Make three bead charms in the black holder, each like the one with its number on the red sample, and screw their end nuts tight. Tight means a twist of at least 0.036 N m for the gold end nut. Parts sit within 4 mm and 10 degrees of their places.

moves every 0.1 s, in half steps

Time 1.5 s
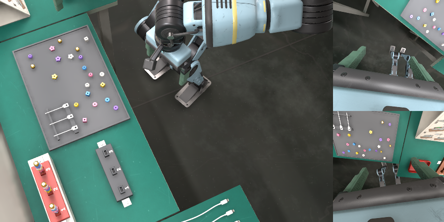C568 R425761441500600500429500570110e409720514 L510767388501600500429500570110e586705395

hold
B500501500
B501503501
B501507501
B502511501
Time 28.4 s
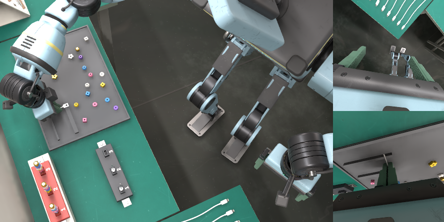C568 R429825383531594515457500590001e452758438 L579767313501600500422500563110e654705327

R500496500500500502500
R503478503499500504500e496476516
R508458502496500507500
R514446493491500518500
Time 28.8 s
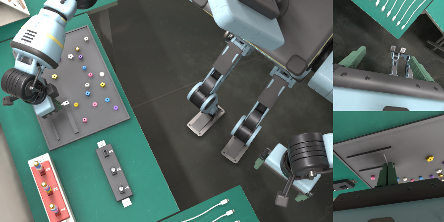C568 R430819383526596513457500590001e451753442 L579767313501600500422500563110e654705327

R520448486487500528500
R526458480484500533500
R529472472484500533500
R530484468484500533500
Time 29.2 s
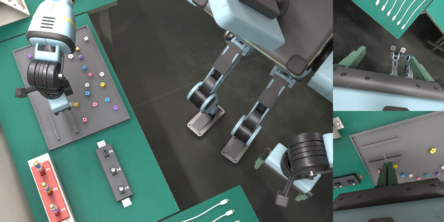C568 R436811378501600501457500590001e449744451 L579767313501600500422500563110e654705327

R529490468484500533500
R528494470484500533500
R526496471484500533500e505478497
R526498471484500533500
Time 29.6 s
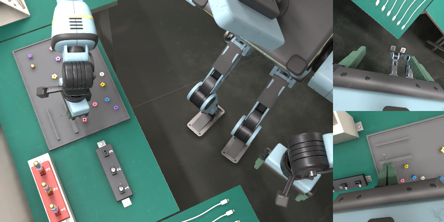C568 R441810372478597490457500590001e450740452 L579767313501600500422500563110e654705327

R526498469484500533500
R526498469484498533500
R524494471483500535500
R526494471483500535500
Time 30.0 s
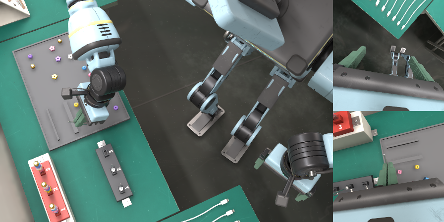C568 R448809364451584477457500590001e452738447 L579767313501600500422500563110e654705327

R528496472484500533500
R528498472484500533500
R528496470485500535500
R530498468485500535500
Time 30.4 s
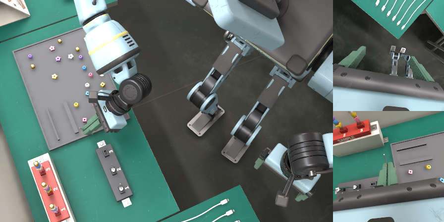C568 R454808358431565468457499590001e455738436 L579767313501600500422501563110e654704327

R535500467484500533500
R538500464484500533500
R540504464486500534500
R539506466487500530500e545522427
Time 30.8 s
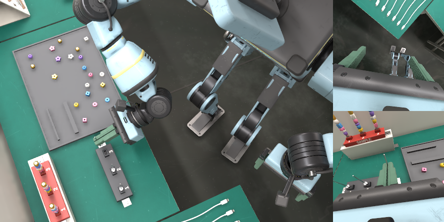C568 R462808350418542461457499590001e463743420 L579767313501600500422501563110e654704327

R534506471488500522500
R521502482495500511500
R507500496499500504500
R500500500
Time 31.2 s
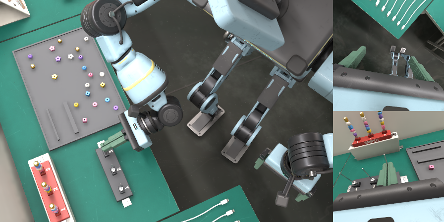C568 R466809347415534460457499590001e468745412 L579767313501600500422500563110e654705327

hold
R500502500
R500510500
R500518500500502500500
R500518500
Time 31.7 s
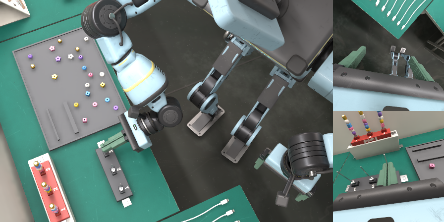C568 R466811347415534461458499591001e469747412 L579767313501600500422500563110e654705327

R500512500
R500510500
R500510500
R500508500
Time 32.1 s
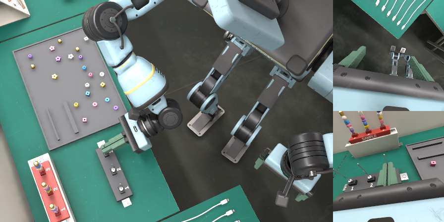C568 R466813347414534461458499591001e469749411 L579767313501600500422500563110e654705327

hold
hold
hold
R500504500
R498508500
